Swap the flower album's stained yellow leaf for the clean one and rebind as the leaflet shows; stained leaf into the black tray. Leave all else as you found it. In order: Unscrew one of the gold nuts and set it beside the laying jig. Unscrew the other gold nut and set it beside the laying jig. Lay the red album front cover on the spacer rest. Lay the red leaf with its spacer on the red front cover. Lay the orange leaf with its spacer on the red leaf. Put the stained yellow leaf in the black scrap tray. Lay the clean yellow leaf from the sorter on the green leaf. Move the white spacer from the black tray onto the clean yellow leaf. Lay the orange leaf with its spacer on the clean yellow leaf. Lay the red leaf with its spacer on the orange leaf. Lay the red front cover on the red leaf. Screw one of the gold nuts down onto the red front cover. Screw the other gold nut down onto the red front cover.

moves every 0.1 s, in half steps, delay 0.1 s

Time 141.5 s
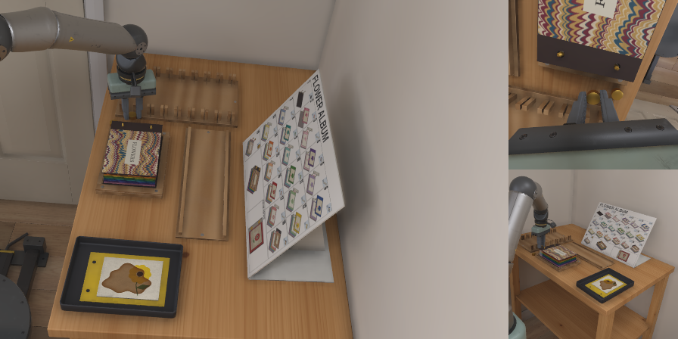C546 R458761542500600500409500458021e401668481

R522476465500388500500
R526496458500388500500
R524502456500388500500
R527504456500388500500
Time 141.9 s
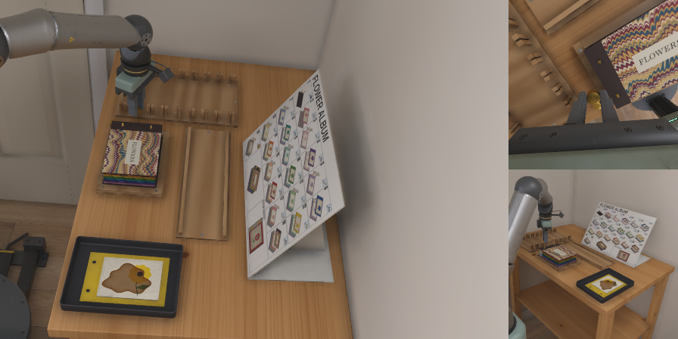C546 R462753536500600500471500404021e402667473

R527504456500390500500
R520506466500400500500
R514508478500418500500
R507506490500454500500e517510478
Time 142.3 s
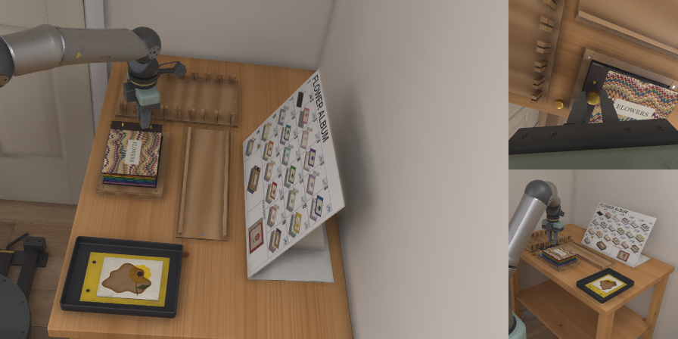C546 R468754526500600500556500417021e408670464

R501502496500484500500e513508485
R500500500
hold
hold
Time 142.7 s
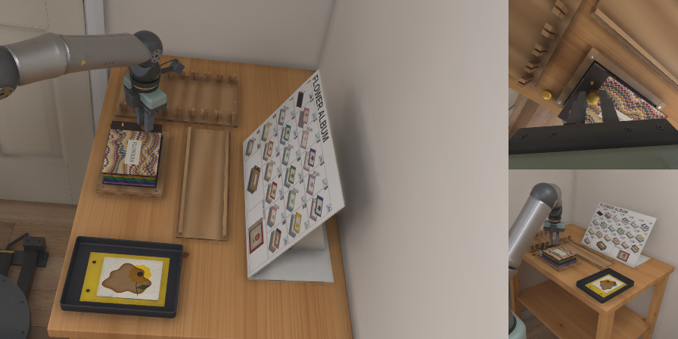C546 R469755525500600500567500426021e410671462

hold
R507500507
R517502514
R517504514
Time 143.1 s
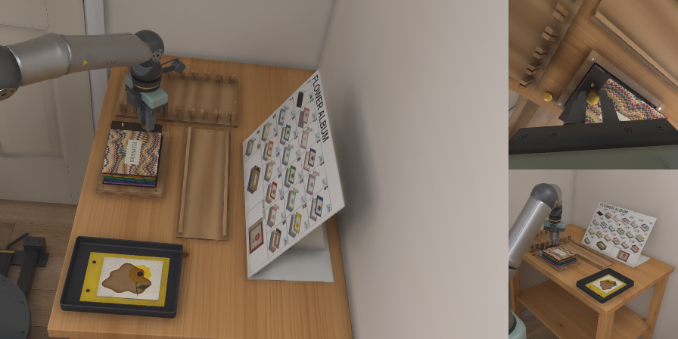C546 R470755526500600500567500425021e410672462

R511506511
R507508507
R504508501
R500506500
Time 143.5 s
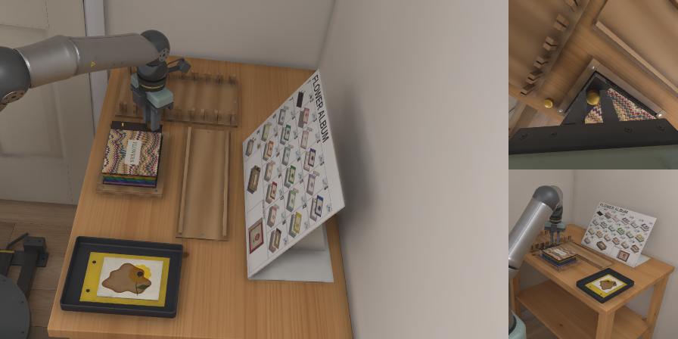C546 R472756529500600500566500425021e413674464

hold
hold
R500500500500548500500
R500500500500596500500
R500500500500614500500
